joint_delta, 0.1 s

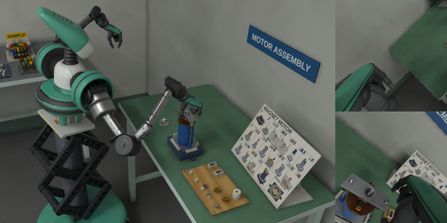R joints -1 57 52 117 60 -102 11, 370 -524 238, 1 -1 -100, 96 -29 1, 42, tips 15 9 118, 15 89 125, 6 43 75, -10 41 66, -21 39 59. L joints 84 58 -35 123 -94 101 -146, 410 183 338, -1 0 -100, -91 42 1, 8, tips 15 -31 124, 15 -63 126, 7 -44 74, -10 -40 66, -22 -39 59. Torso joints 260. Base. Camera -631 -1512 1161, 55 64 -54, 77 -64 3

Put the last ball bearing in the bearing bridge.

R467446543469460522424487t501509488i501489483m500500500r500500500l499500499 L500500500500500500500499t500500500i500501499m500500500r500500500l500500499 B500500500
